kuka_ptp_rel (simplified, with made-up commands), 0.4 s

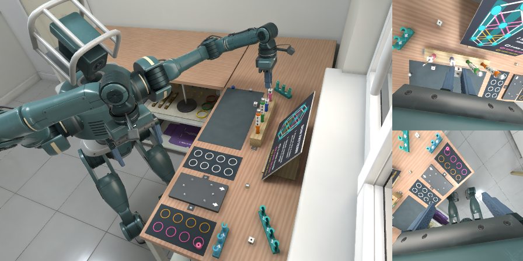R joints 133 13 -101 79 -49 98 -115, 416 -17 1100, 0 0 -100, 0 -100 0, 110. L joints 116 99 -90 91 90 -107 21, 319 593 957, 15 -5 -99, 48 -87 12, 16. Torso joints 273. Base. Camera 955 -133 1638, -63 35 -69, 59 80 -13

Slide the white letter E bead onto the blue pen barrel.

L: PTP_REL {A1 -0.30, A2 -0.32, A3 -0.01, A4 -1.33, A5 -0.39, A6 0.56, A7 -0.63}
L: GRIP(0.0)
